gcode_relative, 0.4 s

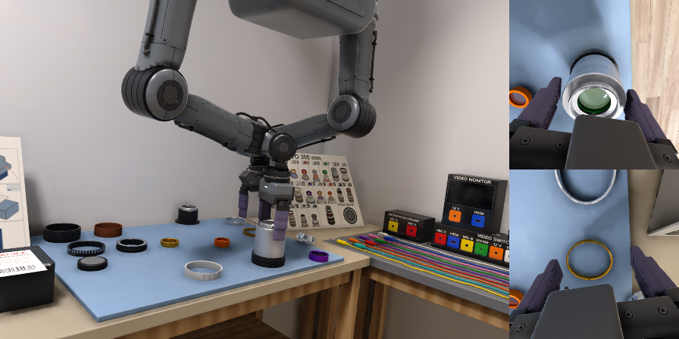R 307 -223 74, 0 0 -100, -2 -100 0, 94. L 67 -52 94, 0 0 -100, -93 37 0, 85. Base. Camera -604 655 334, 73 -68 -10, -68 -73 9

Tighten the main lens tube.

T2 G91 G1 X0.0 Y0.6 Z-0.4 A0.3 B-0.1 C47.1 S85.5
